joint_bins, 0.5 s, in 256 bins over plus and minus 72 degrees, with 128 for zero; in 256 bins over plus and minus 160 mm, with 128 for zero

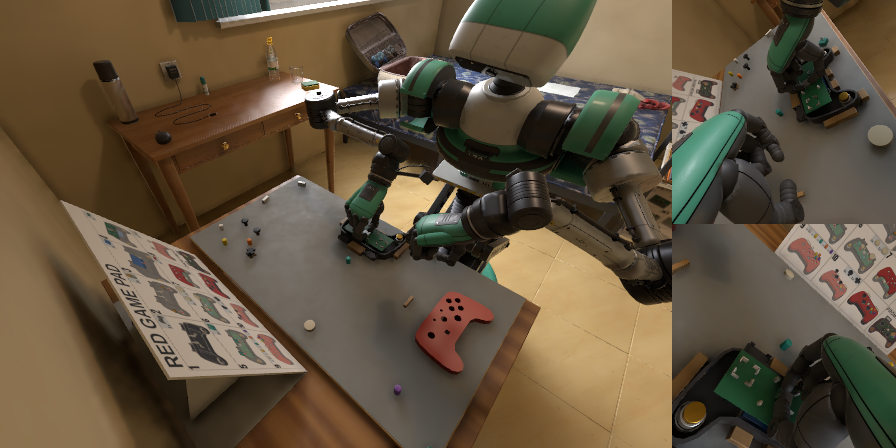R joints 94 55 -84 137 43 -85 80, 471 -109 36, 5 0 -100, 100 2 5, 2, tips 18 34 106, 18 57 108, 7 45 63, -10 42 56, -22 42 51. L joints 76 40 -43 107 89 -86 -23, 504 73 117, 0 0 -100, -18 98 0, 11, tips 18 -29 107, 18 -65 108, 7 -44 74, -10 -40 66, -21 -39 59. Torso joints 132. Base. Camera 913 213 564, -54 -52 -67, -68 73 -2

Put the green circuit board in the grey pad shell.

126 128 127 127 125 129 128 0 128 128 128 128 128 128 128 128 128 128 128 128 128 128 128 128 128 128 128 128 128 128 30 128 128 128 128 128 128 128 128 128 128 128 128 128 128 128 128 128 128 128
